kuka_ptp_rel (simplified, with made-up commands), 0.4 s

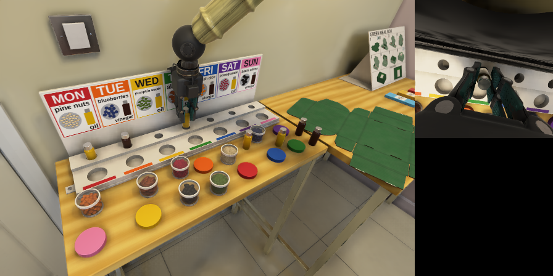R joints 127 11 26 91 -47 -44 63, 843 -113 949, 12 -5 -99, -35 -93 0, 24. Torso joints 648. Base. Camera 389 299 1328, 51 -60 -62, -73 -68 5

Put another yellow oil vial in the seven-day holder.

PTP_REL {A1 -1.39, A2 -0.86, A3 -1.07, A4 -0.03, A5 -0.35, A6 1.87, A7 0.53}
GRIP(19.5)
